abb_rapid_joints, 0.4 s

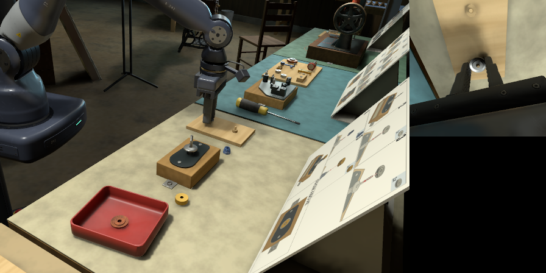R joints -12 43 75 0 61 -163, 559 109 31, 1 0 -100, -9 -100 0, 28. Torso joints 437. Camera 702 -700 424, -16 86 -49, 97 23 9
MoveAbsJ [-12.4,42.8,75.4,-0.2,61.1,-162.5], vmax, fine, tool0;
g_MoveTo 28.2;
Set_torso [437.5];

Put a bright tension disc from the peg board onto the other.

MoveAbsJ [-12.4,41.4,74.7,-0.2,63.2,-162.6], vmax, fine, tool0;
g_MoveTo 0.3;
